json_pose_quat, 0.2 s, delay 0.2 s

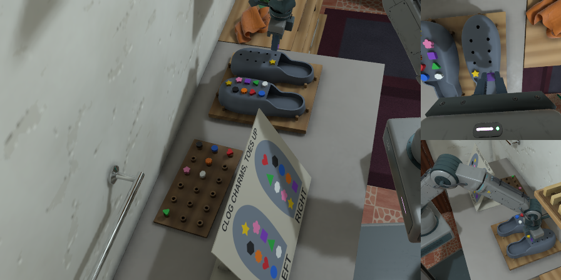R 460 -456 133, 10 -3 -99, -28 -96 0, 17. Base. Camera 564 863 1272, 7 -63 -77, -100 -1 -8
{"arm": {"position": [0.460, -0.456, 0.133], "rotation": [0.007, 0.988, -0.143, 0.052], "gripper": 0.017}, "base": [0.000, 0.000, 0.000]}

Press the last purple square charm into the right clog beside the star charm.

{"arm": {"position": [0.461, -0.455, 0.102], "gripper": 0.009}}
